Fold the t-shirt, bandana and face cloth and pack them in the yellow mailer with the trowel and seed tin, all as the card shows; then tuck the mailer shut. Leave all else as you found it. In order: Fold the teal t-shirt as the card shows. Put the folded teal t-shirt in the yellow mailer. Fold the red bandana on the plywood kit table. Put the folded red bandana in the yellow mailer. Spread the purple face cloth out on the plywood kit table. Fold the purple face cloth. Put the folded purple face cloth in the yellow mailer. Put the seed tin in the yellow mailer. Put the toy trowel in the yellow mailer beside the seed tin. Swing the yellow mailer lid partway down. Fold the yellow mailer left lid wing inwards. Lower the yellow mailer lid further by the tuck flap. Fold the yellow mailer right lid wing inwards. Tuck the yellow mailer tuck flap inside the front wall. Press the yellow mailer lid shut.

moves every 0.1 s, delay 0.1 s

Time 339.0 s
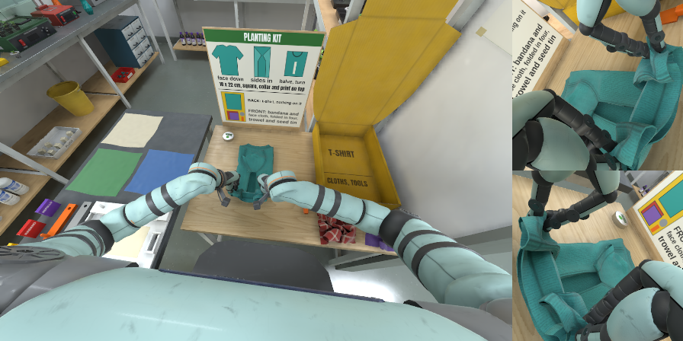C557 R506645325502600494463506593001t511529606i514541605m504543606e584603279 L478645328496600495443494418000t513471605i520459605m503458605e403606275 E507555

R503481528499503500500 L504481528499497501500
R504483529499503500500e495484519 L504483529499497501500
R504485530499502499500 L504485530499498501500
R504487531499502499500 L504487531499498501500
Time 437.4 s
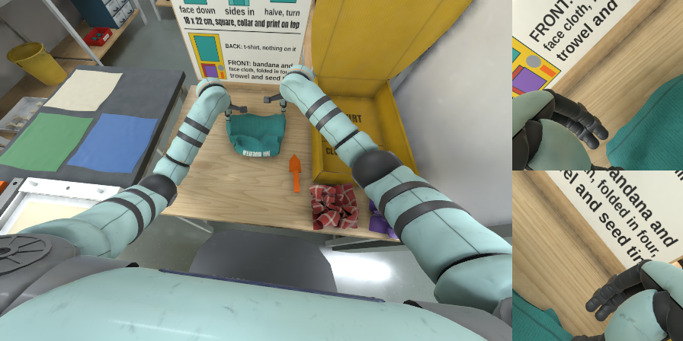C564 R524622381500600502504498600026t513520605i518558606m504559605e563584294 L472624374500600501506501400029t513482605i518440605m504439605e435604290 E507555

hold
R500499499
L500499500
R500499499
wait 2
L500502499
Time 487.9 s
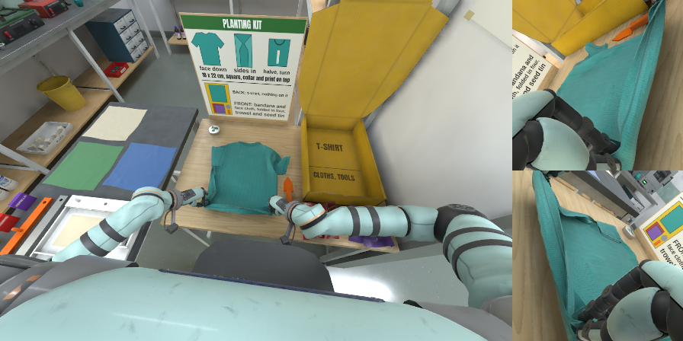C558 R515649306491599508442488581000t512532605i518543606m503539605e605591276 L451649314508599507428511432000t513472606i519460605m503458606e385599239 E507555

L501498499
hold
hold
R501501494500499499500 L500501495500502501500
R501504489499497499500 L499504490499503501500
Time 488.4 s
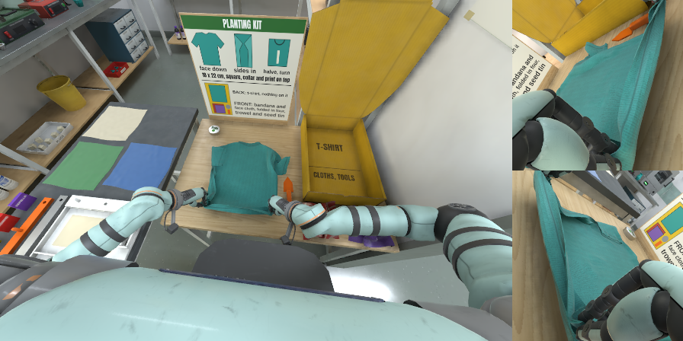C558 R515649306492599508441489580000t512532605i518543606m503539605e605591276 L452649313508599507428510432000t513472606i519460605m503458606e385599239 E507555

R501507485499495499500 L498507485499504501500
R501510482499494499500 L498509482499505502500
R501512480498493499500 L498510481499505502500e498497491
R501512480498492499500 L498512480498506502500e498497491
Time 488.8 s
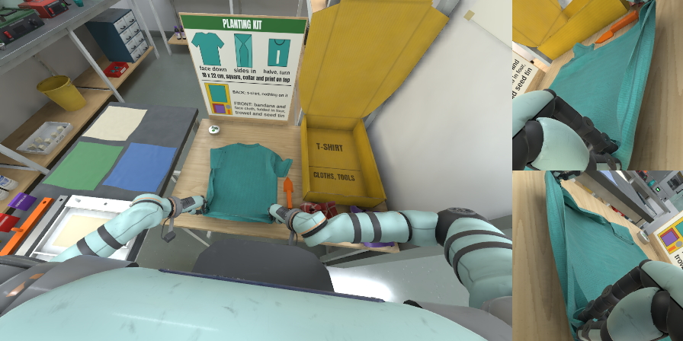C558 R515653299493600505435491575000t512532605i518543606m503539605e605592274 L451653307506600505423508437000t513472606i519460605m503459606e384597237 E507555

R501512481498492498500 L498513481498506502500e497495494
R501512483498493498500 L498512484499505502500i498506497
R501510487499494499500 L499510487499505501500t501485496i498507497
R501508491499496499500 L499508490499504501500t501484495i498508497m500504498
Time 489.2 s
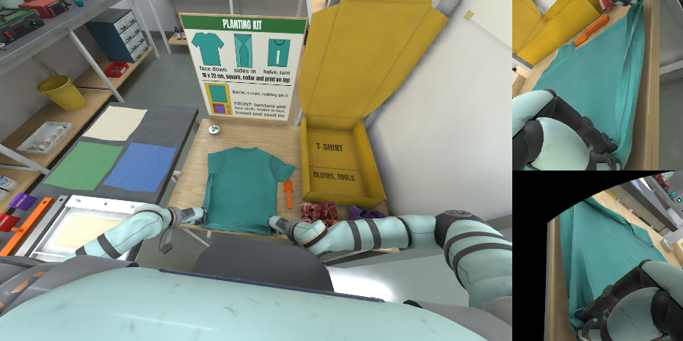C558 R515659291495600502427495568000t512532605i518543606m503539605e605593273 L450659299504600502418504443000t513472606i518460605m503459605e383595234 E507555

R501504495e499499503 L499504494t501482494i499510496
R501500498500499500500 Lt502481493i499511495m501505497
Lt501482494i498510496m501505498
Lt501481493i496511495m501505497
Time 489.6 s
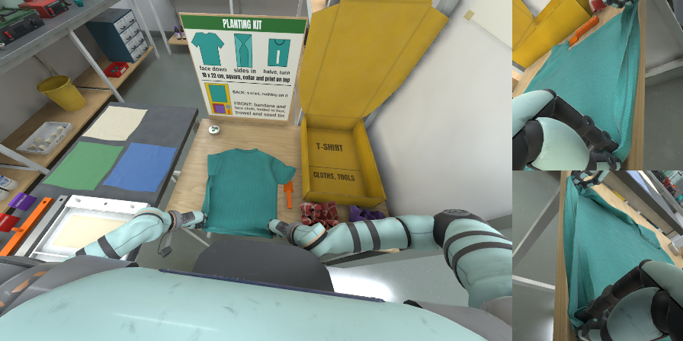C558 R515661289495600502425495565000t512532605i518543606m503539605e605593274 L449661297503600502416503445000t513471606i520460605m503459605e382594233 E507555

Lt501486495i499509496m500504498
Lt500488496i497507497m500503498
Lt499487496
Lt500488497
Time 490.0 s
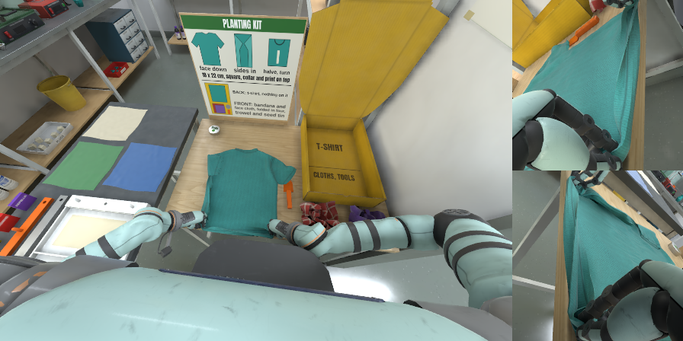C558 R515661289495600502424495565000t512532605i518543606m503539605e605593274 L449661297503600502416503445000t513471605i519459605m503459605e382594233 E507555

hold
Rt502519493m501496498 Lm500503499
Rt502512496i499492497m501501500 Lt500493498i499503499m500498500
Rt501498499i500506500m500512501 L500499500500499500500t500503499i500491501m500489501
R501500500t500487499i499515500m500517501 Lt500510499i500484501m501486500
Rt500485499i499518499m500519500 L501499500500499500500t500513499i500483499m501483500
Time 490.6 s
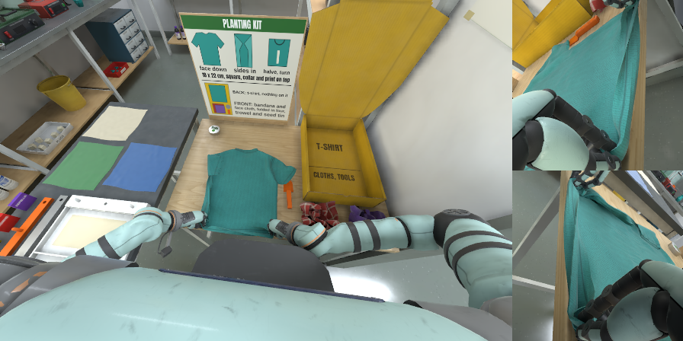C558 R515661289495600502424495565000t512532605i519544606m503542605e605592274 L449661297503600502417503445002t513470605i518456606m503456605e383595233 E507555

R500500500m501512500 L501499500500498500500t500510500i499489498
R500500500t500494500i500506500 Lt500504500i500493499m500494500
R500500500 L501499500i500497500
R501500500 L501499500500499500500i500499500
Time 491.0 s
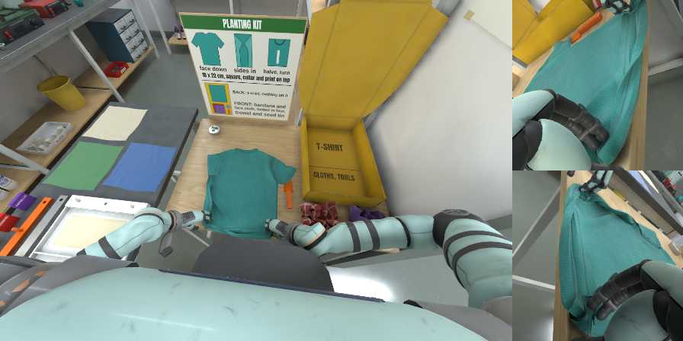C558 R515661290495600502424495565030t512518604i518561605m504560605e605593274 L449661298503600501418503443029t513482605i518440605m504440605e383595232 E507555

hold
L500499500
hold
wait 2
R499494501499501499500t500498500i500503500m500503500 L502493500499500502500t500503500i500497500m500497500
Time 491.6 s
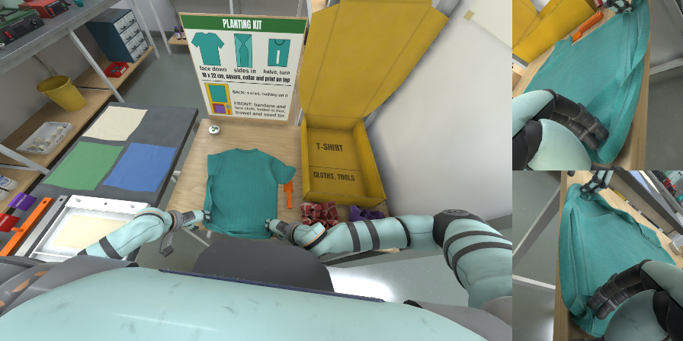C558 R515662290495600502424495565031t512517605i518561606m504561605e605593274 L449661298503600501418503442030t513482605i518439605m504440605e384596232 E507555

R499489502497502497500t500492500i500509500m500509500 L503488501498499504500t500508500i500492500m500491500
R498487503496503496500t500491500i500509500m500509500 L504487503496498505500t500510500i500491500m500490500
R496488505495504495500 L507489506495498506500i500493500m500493500
R496491508494505494500 L511492509495498507500
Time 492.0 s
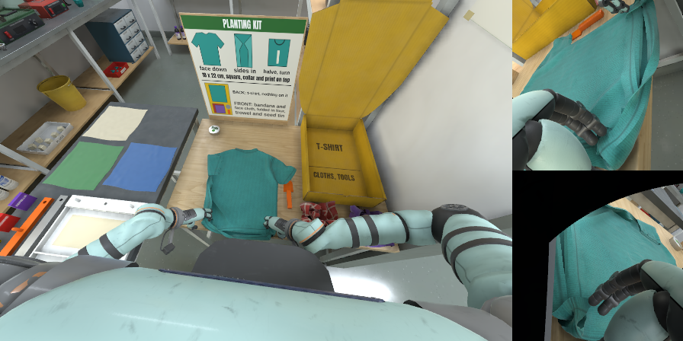C558 R515658291499600498426501568044t512512605i518568606m504568605e604591277 L450658299498600498419497441043t513488605i518433606m504432605e384597234 E507555

R496492511494506494500 L514494511495498507500
R496495511494505494500 L514496510496498506500
R497497509495503496500 L512497508497499504500
R499497505498502498500 L507498504
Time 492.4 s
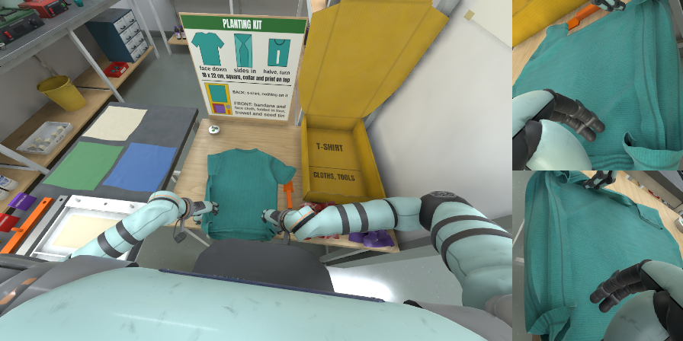C558 R513656295508599488432514572049t512508605i518570606m504570605e598589284 L455655303488599490422485439050t513492605i518430606m504429605e389603243 E507555

R499498501 L503498500500500501500
hold
hold
R501499499
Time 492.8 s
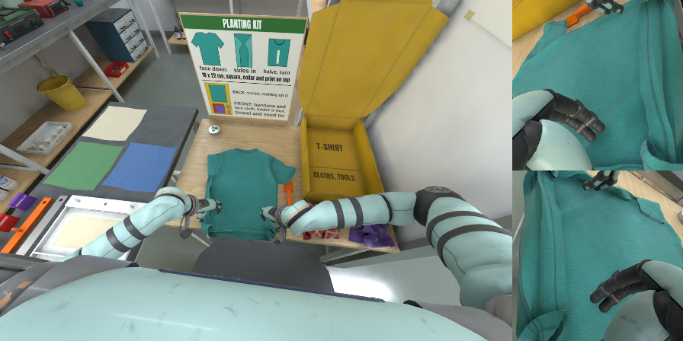C558 R513655296509599486434516573049t512508605i518570606m504570605e596589285 L457655304486598489423482439050t513492605i518430606m504429605e391604246 E507555

R502499500 L501499501
R503499502 L502499502 B498502500
R504498504 L504499504 B495503500
R505498504 L505498505 B493505500
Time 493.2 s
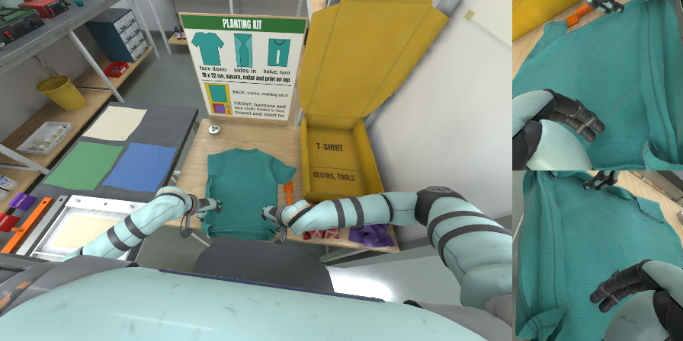C558 R513655296509599486434516573049t512508605i518570606m504570605e597588285 L457655304486598489423482439050t513492605i518430606m504429605e391605246 E507555

R506498505 L506498506 B491506500
R507499508 L507499507 B489507500
R508499510 L508499509 B489507500
R509499510e505490504 L509498510 B488508500
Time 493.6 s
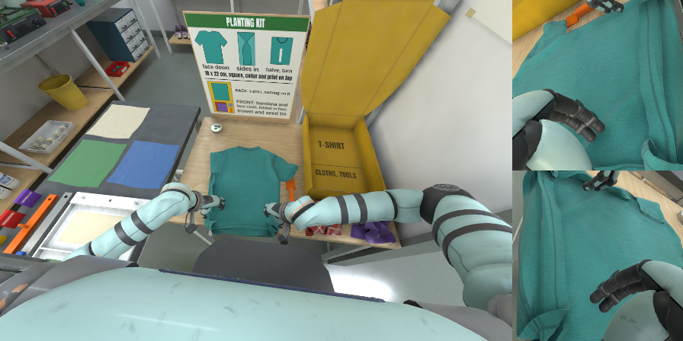C558 R516655300509599486434516573049t512508605i518570606m504570605e599586285 L460655308486598489423482439050t513492605i518430606m504429605e394607250 E507555

R510499511 L510498511 B488508500
R510499510 L509499510e511507509 B488508500
R509498510 L508499509 B489507500
R508498509 L508498508 B490507500
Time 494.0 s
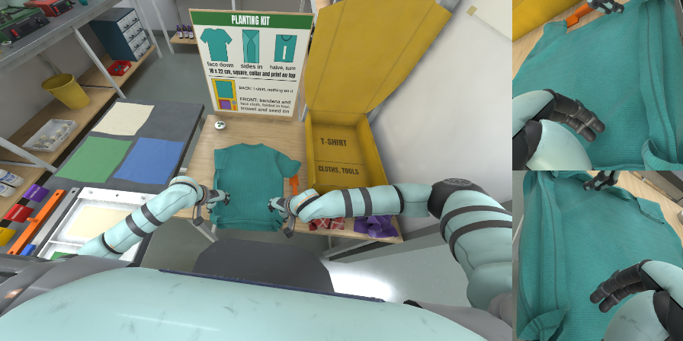C558 R520655305509599486434516573049t512508605i518570606m504570605e601582286 L464655313486598489423482439050t513492605i518430606m504429605e398609255 E507555

R507499507 L508498508 B491506500
R506499506 L506499506 B492505500
R505499504 L504499504 B495503500
L502498502 B497502500
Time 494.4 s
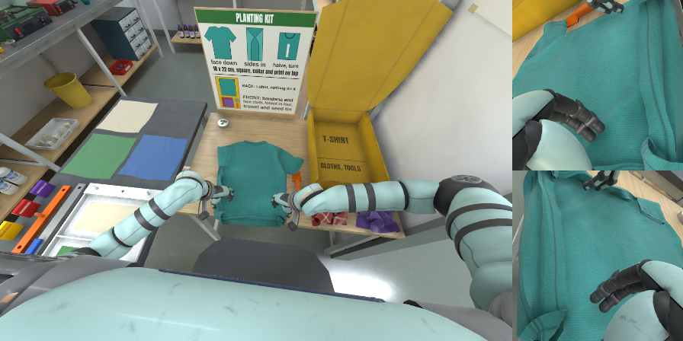C558 R523655308509599486434516573049t512508605i518570606m504570605e603580287 L467655316486598489423482439050t513492605i518430606m504429605e401610258 E507555

R501499501 L502498501
hold
hold
hold
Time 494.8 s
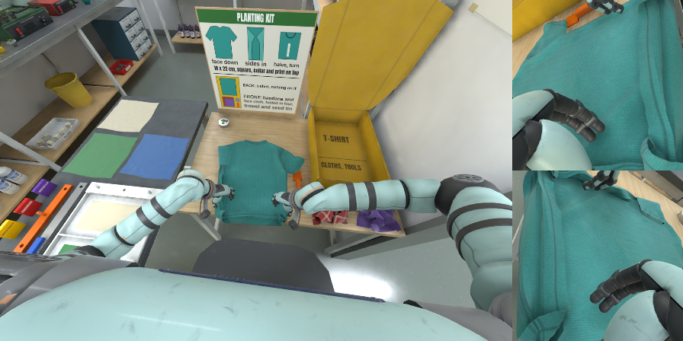C558 R524655309509599486434516573049t512508605i518570606m504570605e603579287 L468655317486598489423482439050t513492605i518430606m504429605e402611260 E507555

R500498498
hold
hold
R500502499 L501502498
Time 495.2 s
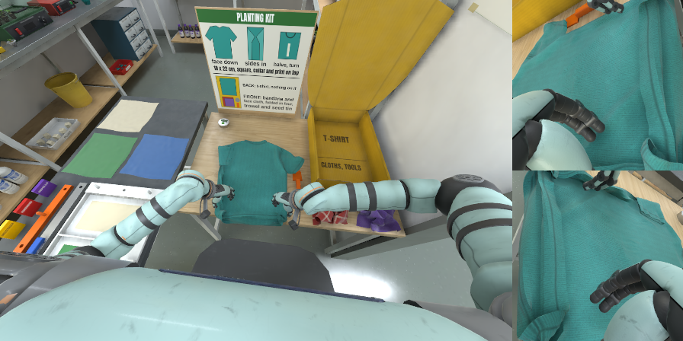C558 R524655309509599486434516573049t512508605i518570606m504570605e603579287 L468655317486598489423482439050t513492605i518430606m504429605e401611259 E507555

R500505499 L502505496
R500507498501500499500 L502507494
R499508497 L502508493
R499508496500501499500 L501508492
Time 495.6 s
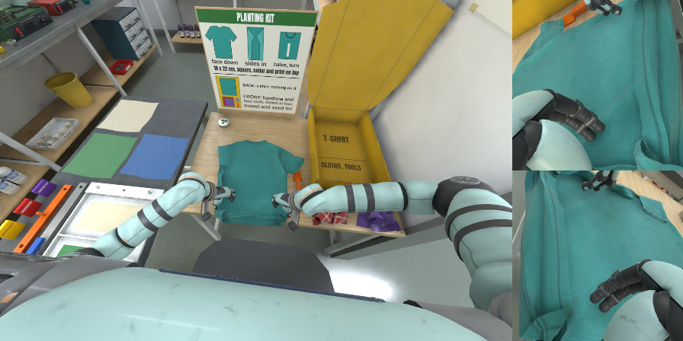C558 R523657309510599487434516573049t512508605i518570606m504570605e602581286 L468657316486598489423482439050t513492605i518430606m504429605e402611258 E507555

R499506496500501499500 L500506491
R500503494 L498503490
R502500492501500499500 L494500489
R505499488 L490499488
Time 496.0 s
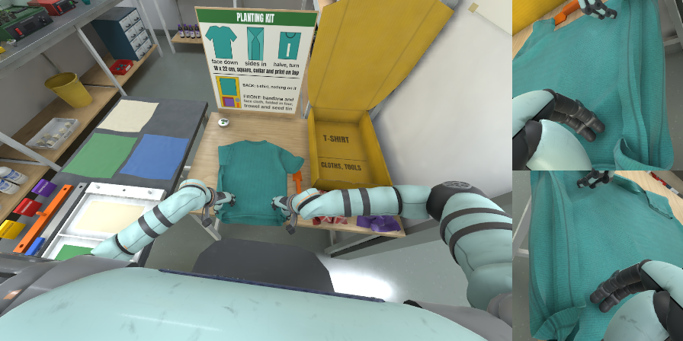C558 R523661307511599487435517574049t512508605i518570606m504570605e601584285 L468661312486598489423482439050t513492605i518430606m504429605e402612254 E507555

R507499485 L486499487
R508499483 L484499487
R508499483 L484498488
R507499484 L485499488
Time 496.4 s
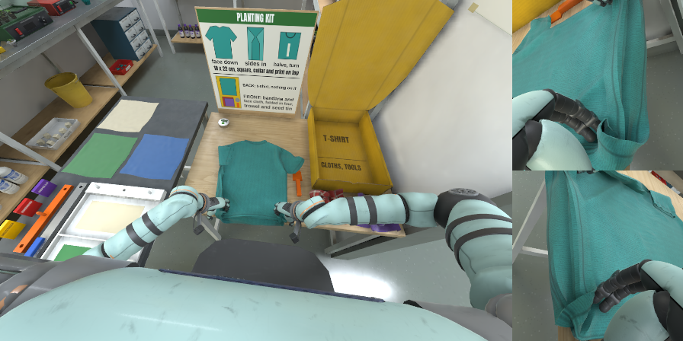C558 R526661301512599487435517574049t512508605i518570606m504570605e605585281 L462661307486598489423483439050t513492605i518430606m504429605e396609249 E507555

R507499485 L486499489
R507499485 L485499489
R507499485 L485499489
R507500486 L486500490
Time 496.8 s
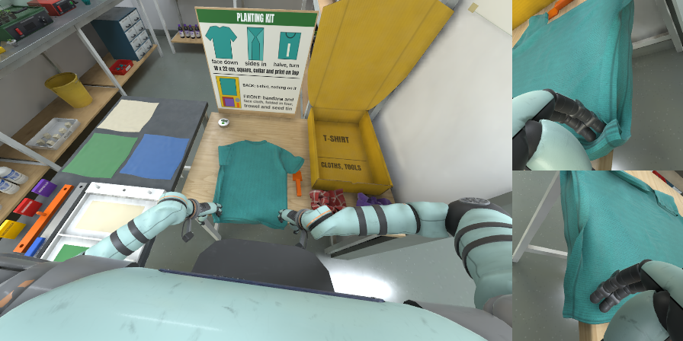C558 R529661296511599487435517574049t512508605i518570606m504570605e608586277 L457661303486598489423483439050t513492605i518429606m504429605e391604244 E507555

R506500486e506499494 L487500491
R506500488 L488500491
R505500489 L489500492
R504500490 L491500493
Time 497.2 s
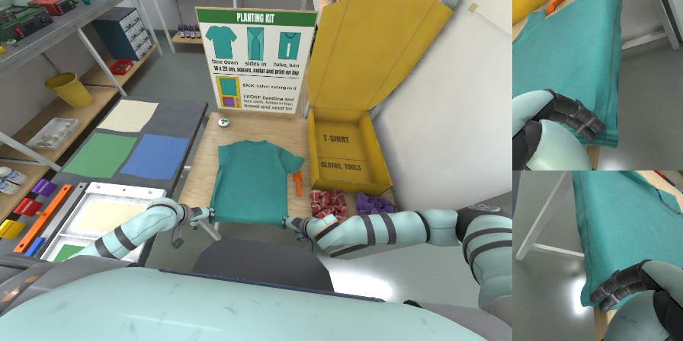C558 R532661289511599488435517574049t512508605i518570606m504570605e611586273 L450661298486598489423483439050t513492605i518430606m504429605e387600239 E507555

R504500491 L491500494
R504500493 L493500495e497496493
R503500494 L495500496e498497494
L497499497e499498497
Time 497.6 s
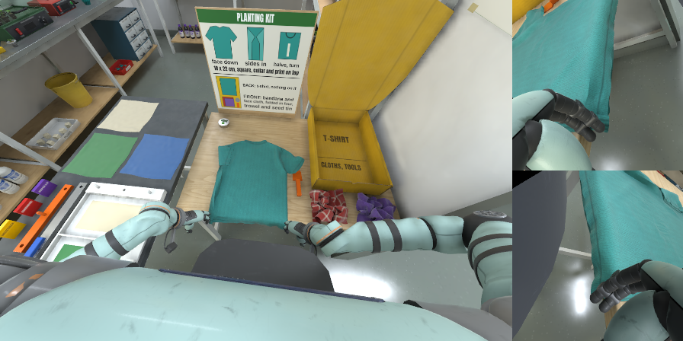C558 R533662286511599487435517574049t512508605i518570606m504570605e613586271 L446662296486598489423483439050t513492605i518430606m504429605e384597236 E507555

hold
hold
hold
hold
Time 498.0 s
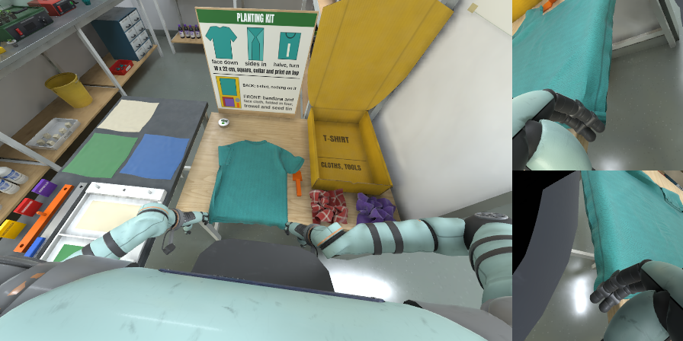C558 R534662285512599487435517574049t512508605i518570606m504570605e613586270 L445662295486598489423482439050t513492605i518430606m504429605e384597235 E507555

hold
hold
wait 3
R501492502500500501500t500505500i500497500m500496500 L502491503501500499500t500504500i500496500m500496500
R501485506501501501500t500506500i500495500m500495500 L503483508501499498500t500509500i500490500m500490500
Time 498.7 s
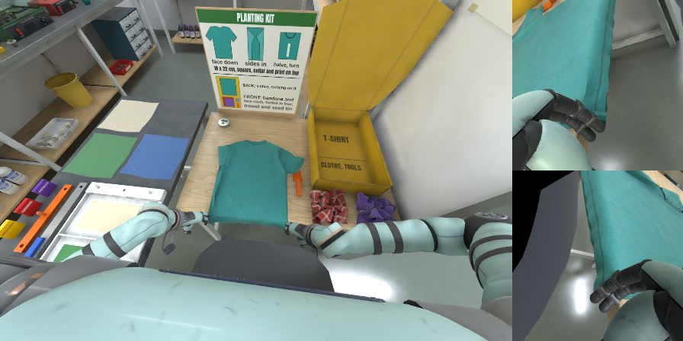C558 R534662285512599487435517574049t512508605i518570606m504570605e613586270 L445662295486598489423482439050t513492605i518430606m504429605e384597235 E507555

R501481508502501501500m500495500 L504478511502498498500t500514500i500486500m500486500
R501479511502501502500t500504500i500495500m500495500 L507476513502498497500
R501477514502501502500t500501500i500499500m500499500 L509480516502497497500
R503478516502501502500t501506499i500495499m500498499 L510485520503497497500
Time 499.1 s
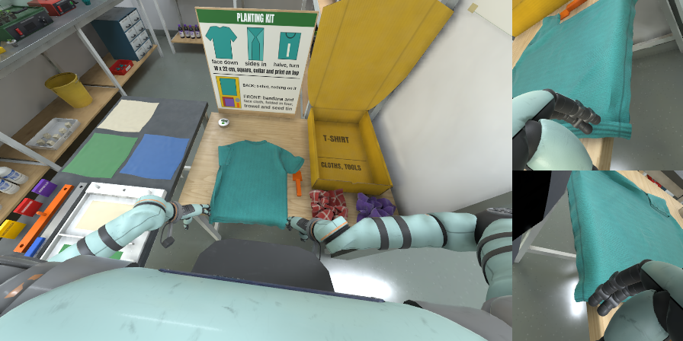C558 R534656288510599489436515575039t512514605i518566606m504565605e615582271 L447655299489599491423486437073t513503605i518417606m504418606e383596239 E507555

R503481520502500502500t500499500i500499500m500499500 L512491523502496498500
R504484524502500502500t500505499i500495499m500497499e503481511 L515496526502495499500
R504485527502501502500t500500501i500499500m500499500e502480512 L517498529502496499500
R505486530502501501500t500504500i500497500m500499500 L519498532502496498500
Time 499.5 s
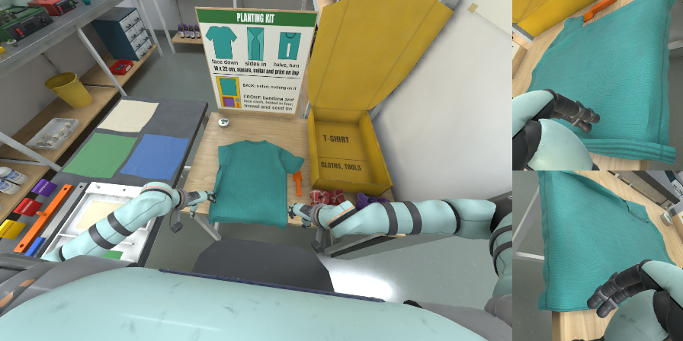C558 R535646298506600492436510576033t513517604i518562605m504563605e617574275 L453650311493600494427491432079t513507604i518415605m504415605e387600247 E507555

R506486533502501501500t500499500i500501500 L521498534502495498500e525518525
R507486535502501502500t500499500 L522499535502494499500
R508487536502500502500i500502500 L524498537502495499500
R509489538502500501500 L526498539502495498500
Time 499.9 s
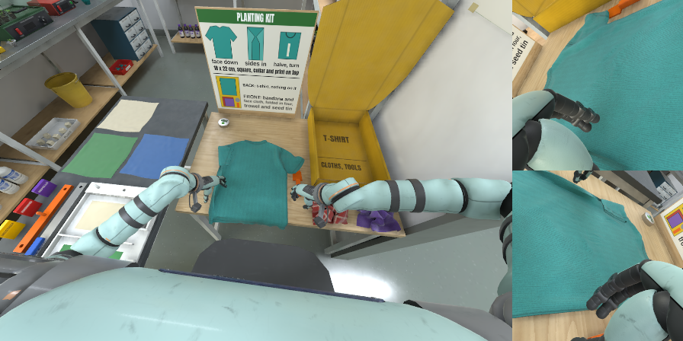C558 R538641313504600495437506577031t513518604i518561605m504562605e617566279 L462650326496600496433494426079t513507604i518415605m504415605e397608258 E507555

R509490541502501501500 L527498540503495498500
R509491541502501502500 L527498540503495499500
R510492541502501501500 L527498539502495499500
R510493540502501501500 L527498538502495499500
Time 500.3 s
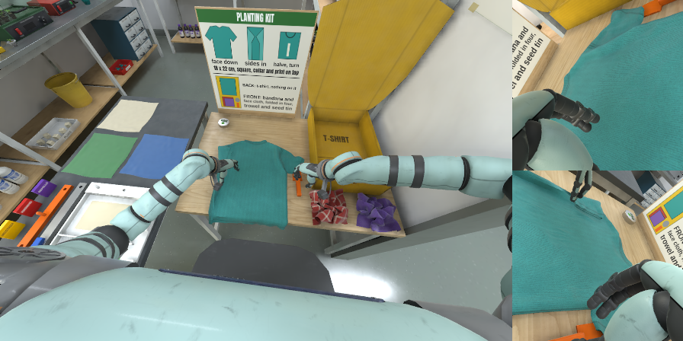C558 R542637331501600497437503578032t513517605i518562605m504562605e615559284 L474650344498600498438498421079t513507604i518415605m504415605e410611273 E507555

R509495538502500501500e488487515 L526498537503496499500
R509496536502500501500e487487515 L525498534502496499500
R508496533502501501500e486491514 L522498530502496498500
R507497529 L519499527502497499500
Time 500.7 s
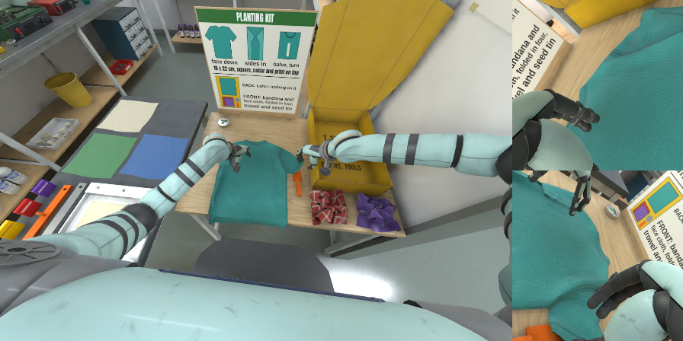C558 R546635348499600499438500578032t513517605i518562605m504562605e610554291 L486649361500600500443500418079t513507604i518415605m504415605e425609286 E507555

R506497524502500500500 L517499523502498499500
R505498518 L513498518502498499500
R503498510 L506498510
hold
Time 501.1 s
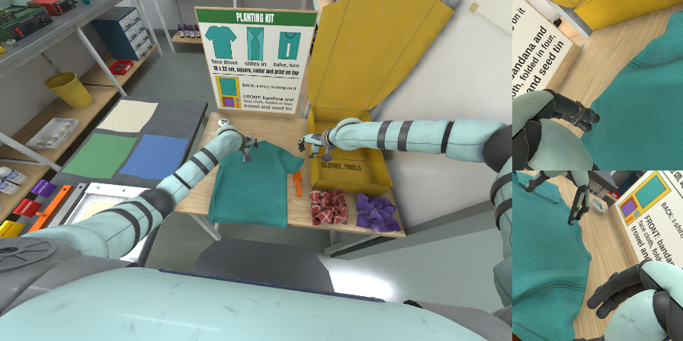C558 R549635360499600501438499578032t513517605i518562605m504562605e605551295 L494650372501600502447502415079t513507604i518415605m504415605e434606294 E507555

L499498499
hold
hold
hold
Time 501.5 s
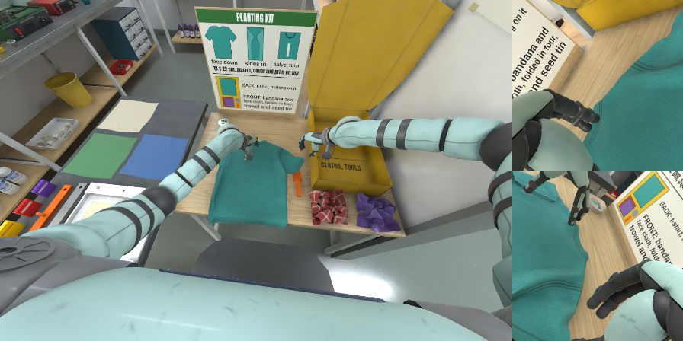C558 R549635361499600501438498578032t513517605i518562605m504562605e604551295 L494650373501600502447503415079t513507604i518415605m504415605e435605295 E507555

R498499499
L499499499
hold
L499498499
hold
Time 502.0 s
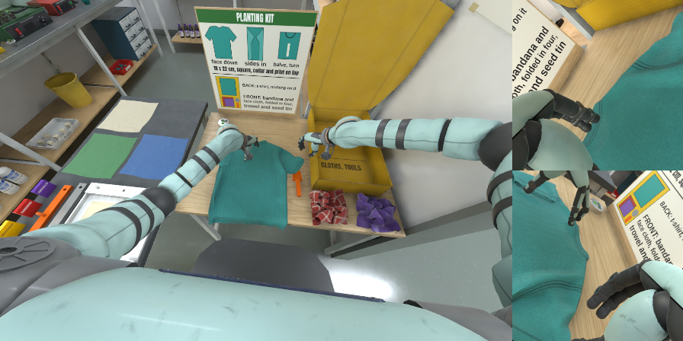C558 R549635361499600501438498578032t513517605i518562605m504562605e604552295 L494650373501600502447503415079t513507604i518415605m504415605e435605294 E507555

hold
R499502498e502508499 L499501499e503503500
R499509498e506526495 L499509499e504512500
R499516498e509541492 L500517499499500500500e504521500
R500518499500501501500e509545492 L500519499e504526500
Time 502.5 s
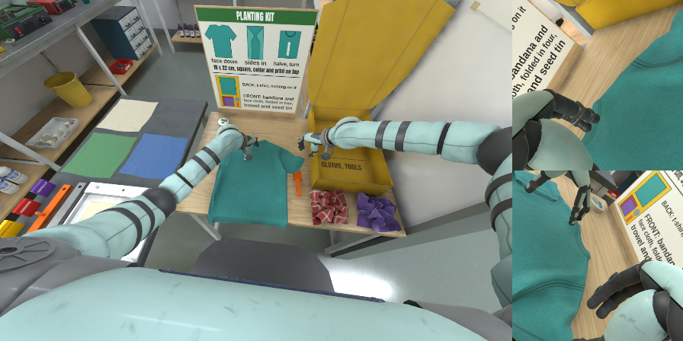C558 R549636360499600501438499578032t513517605i518562605m504562605e605555294 L494650372501600502447503415079t513507604i518415605m504415605e435606294 E507555

R500514500e507539493 L500514500e503523500
Re505529493 L500505500501500500500e502514499
L499498499e502504499
hold
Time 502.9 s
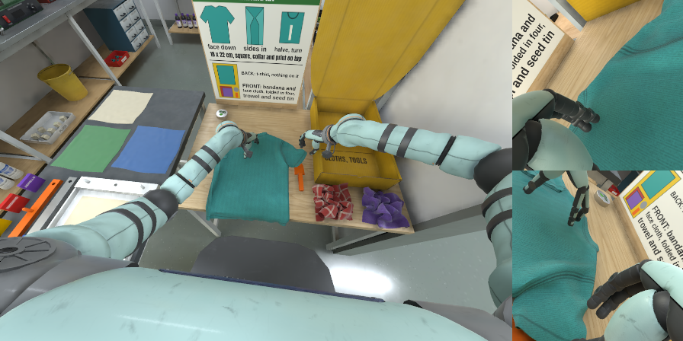C559 R548635358498600501439498579032t513517605i518562605m504562605e609564287 L493649369501600501447502415079t513507604i518415605m504415605e436608290 E507555

hold
hold
L500500500
L500503500
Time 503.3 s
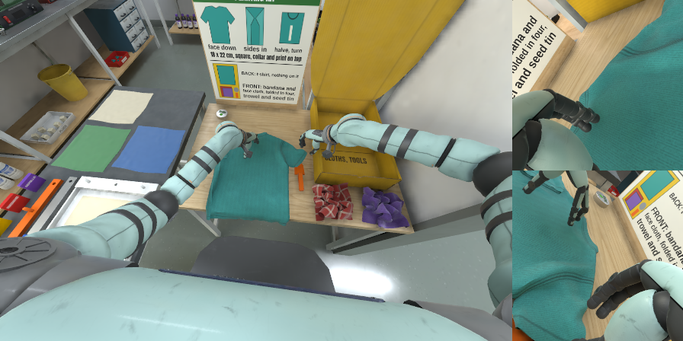C559 R548634358498600501439498579032t513517605i518562605m504562605e609564287 L493649370501600502447503415079t513507604i518415605m504415605e436608290 E507555

L500505499
L500506498500499500500
L500507498
hold
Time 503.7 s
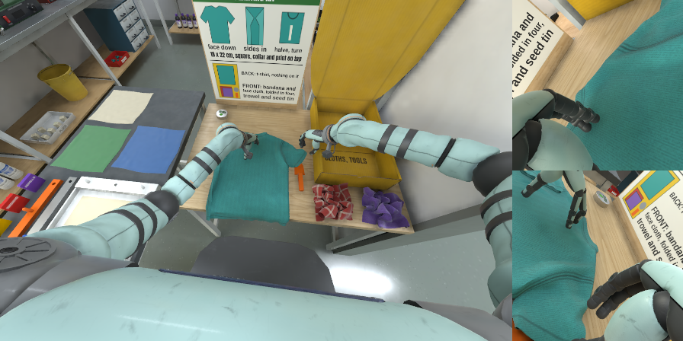C559 R548634358498600501439498579032t513517605i518562605m504562605e609564287 L494651370501600502447502415079t513507604i518415605m504415605e437608290 E507555

L500500499
hold
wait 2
L500499499
L500500499
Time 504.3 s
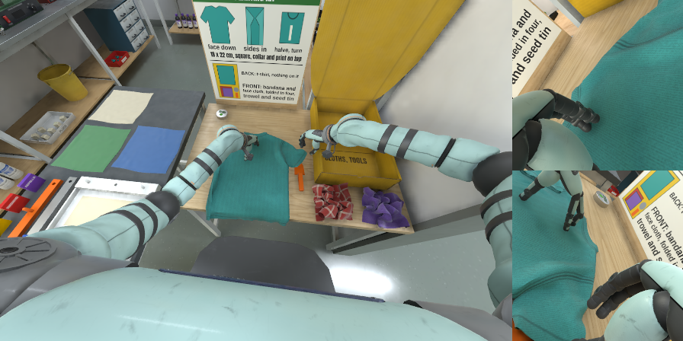C559 R548634358498600501439498579032t513517605i518562605m504562605e609564287 L494653369501600502448502415079t513507604i518415605m504415605e437608290 E507555

L499500499
L499500499
hold
hold
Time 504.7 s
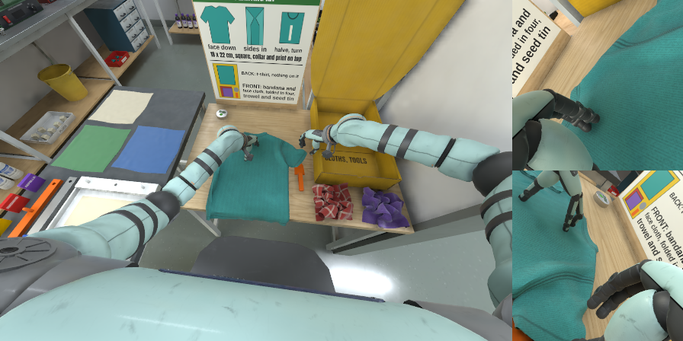C559 R548634358498600501439498579032t513517605i518562605m504562605e609564287 L494653369501600502448502415079t513507604i518415605m504415605e437608289 E507555

L500500501
L500500504
L500500506
L500500508500500500500
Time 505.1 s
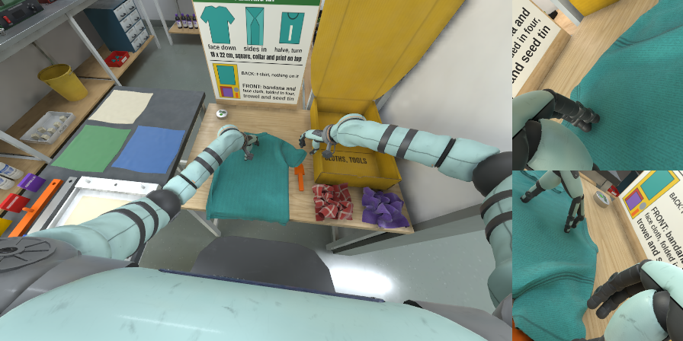C559 R548634358498600501439498579032t513517605i518562605m504562605e609564287 L494654371501600502448502415080t513507604i518415605m504415605e438608291 E507555

L501499509t499499500
L501499511
L501500512m500499500
L501500511t499498501
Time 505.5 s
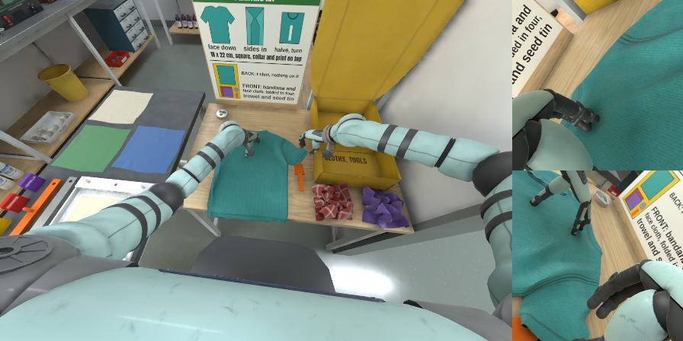C559 R548634358498600501439498579032t513517605i518562605m504562605e609564287 L494654375501600502447502415081t513508604i518415605m504415605e440605294 E507555

L500499511
L500499511
L501500510i500499500m499500500
L501499508t500492502i500503501m500502500
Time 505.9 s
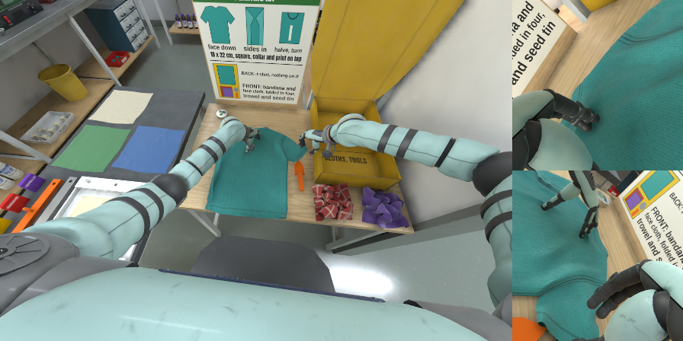C559 R548634358498600501439498579032t513517605i518562605m504562605e609564287 L495654380501600502448502415081t513508604i518415605m504415605e443601299 E507555

L500500506t500487503i500507502m500505500
L500500505t500484503i500509502m500506500
Lt500490502i500505501m500503500
Lt500496501i500501500
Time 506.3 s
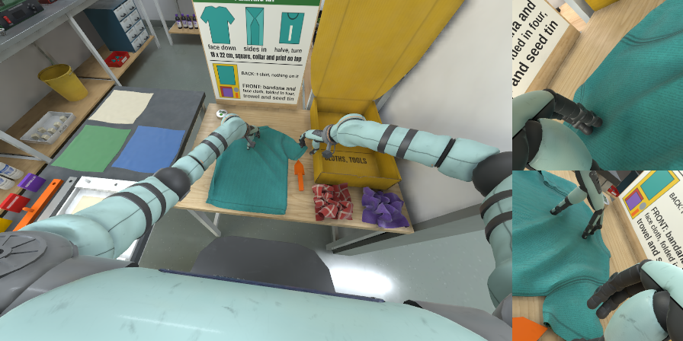C559 R548634358498600501439498579032t513517605i518562605m504562605e609564288 L496654384501600501448502415067t512500606i518421607m504420605e445598302 E507555

Lt500499500i500498499m500499500
Lt500501500i500497499
Lt500502499i500497499
L499498498t500498500i500499500
